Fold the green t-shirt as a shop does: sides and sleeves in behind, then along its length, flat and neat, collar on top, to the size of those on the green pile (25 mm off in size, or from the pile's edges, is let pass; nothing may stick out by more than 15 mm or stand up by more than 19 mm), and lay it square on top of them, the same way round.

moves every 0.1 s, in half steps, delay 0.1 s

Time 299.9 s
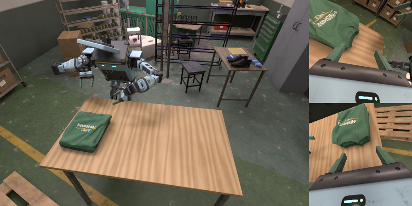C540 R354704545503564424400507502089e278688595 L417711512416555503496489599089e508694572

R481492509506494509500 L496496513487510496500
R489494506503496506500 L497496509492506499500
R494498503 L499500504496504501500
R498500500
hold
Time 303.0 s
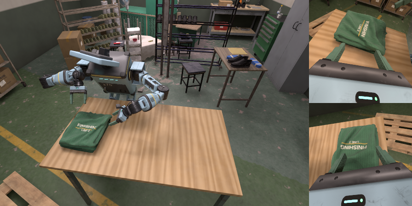C540 R358702486503567426400500496089e282686537 L425710454418557504505500600089e517694511

R488504502500490488500
R488506502501484484495
R487508504503482481500
R485510505504482479495
R483512505506482477500
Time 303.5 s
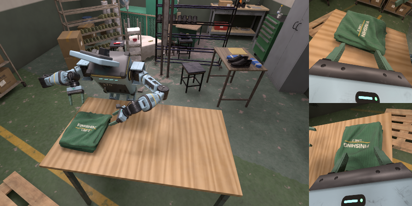C540 R356704487520567428402513485078e274692547 L425710454418557504505500600089e517694511

R483512505508482474494
R483512507508484474500
R485514507510486474495
R487514506513490473500
R487516508514494475494
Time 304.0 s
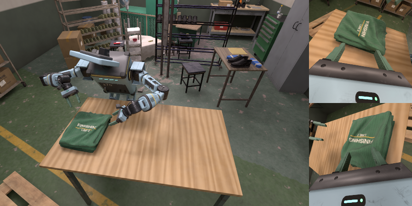C540 R351708488546564439411537472062e264698563 L425710454418557504505500600089e517694511

R488516510516496475500
R490516514518500474496
R493516519518502474500
R495516527518502476496
R495516531518502476500
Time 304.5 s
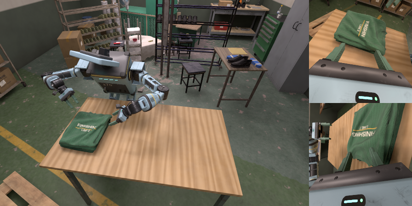C540 R348712492563559450424561477052e261700574 L425710454418557504505500600089e517694511

R498518535518502476496
R498520537518502476500
R499520539518504476495
R499522541520504476500
R501528540520506478495
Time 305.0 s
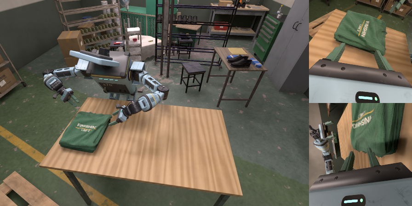C540 R347717502575551457440580492039e259700586 L425710454418557504505500600089e517694511

R503534538518508478500
R507542537518508476496
R516554532515508479500
R525562524511508484497
R529560517508506486500
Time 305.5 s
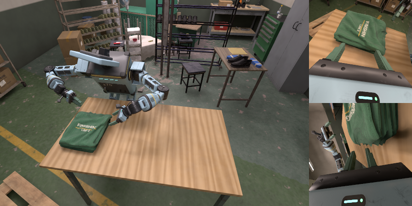C540 R349728512582541460459591510030e258697596 L425710454418557504505500600089e517694511

R526554512504504491500
R520542509503502493500
R513528506
R507514503
R502504500502500500500
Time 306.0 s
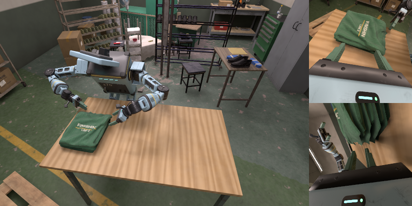C540 R356741516584536459468593515027e259703594 L425710454418557504505500600089e517694511

hold
R500498500500500500500
hold
R500500500
hold
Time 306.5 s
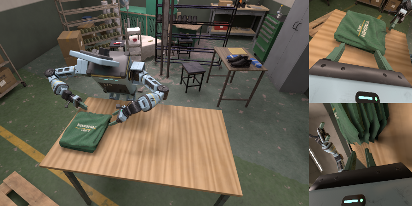C540 R356741516584536459468593516027e259704594 L425710454418557504505500600089e517694511

hold
R504502499500500498500
R510504498497500496503
R514506498497500496500
R518506497497500494500
R520506496497500494500
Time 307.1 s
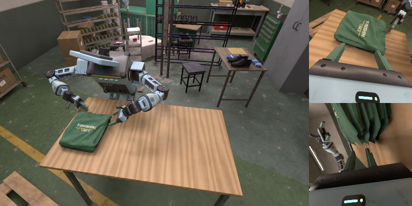C540 R358742515585534459470594515030e259706593 L425710454418557504505500600089e517694511

R520506496497500494500e503512483
R519504495497500496500
R519502493497500496500
R516500489
R513500483500500498500
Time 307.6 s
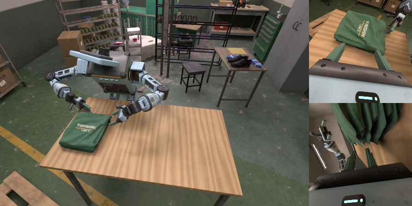C540 R364743514586528458474596512030e260710588 L425710454418557504505500600089e517694511

R511500480
R507502481
R503500481
R501498486
R500500490
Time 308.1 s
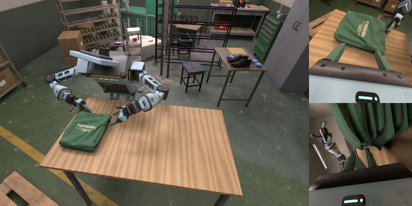C540 R366743509586528458475596512030e261712583 L425710454418557504505500600089e517694511

hold
hold
R501498506
R500500510
R499500514
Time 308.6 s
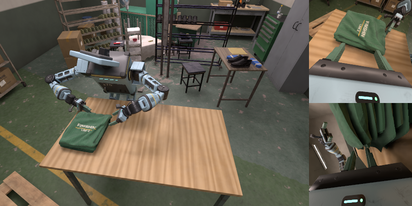C540 R366743508586528458475596512030e261713582 L425710454418557504505500600089e517694511

R499500516500502498500
R501502516
R501502516
R501502516
R501504516
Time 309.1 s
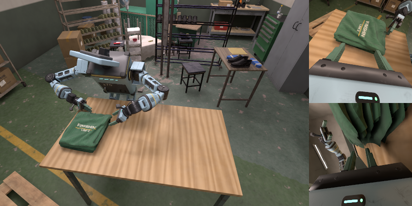C540 R366743513586527457476596512030e261712585 L425710454418557504505500600089e517694511

R500506514
R500504510
R499502506
hold
hold
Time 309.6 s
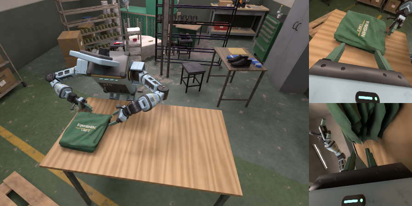C540 R366744516586527457476596512030e260711588 L425710454418557504505500600089e517694511

R502502500500498502512
hold
R502502498
R504502497
R503502493
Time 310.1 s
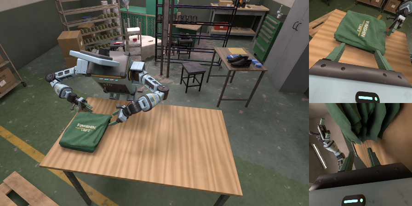C540 R366745515586528458475596512042e260711587 L425710454418557504505500600089e517694511

R500500490502500500500
R498500486
R497500482
R499500482
R499500484
